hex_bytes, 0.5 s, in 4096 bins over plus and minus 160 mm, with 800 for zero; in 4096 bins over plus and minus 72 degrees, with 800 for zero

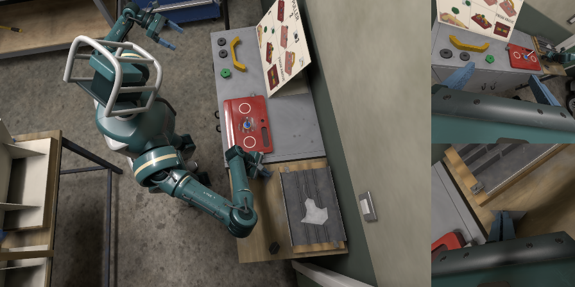R 87 1247 274, 63 75 -22, -33 0 -94, 3. L -282 1019 831, 80 52 -30, -17 -28 -95, 110. Base. Camera 1269, -10 94 32, 99 11 0

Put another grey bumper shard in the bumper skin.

A7F8436397B57FF856FFF800800800800800800000800800800
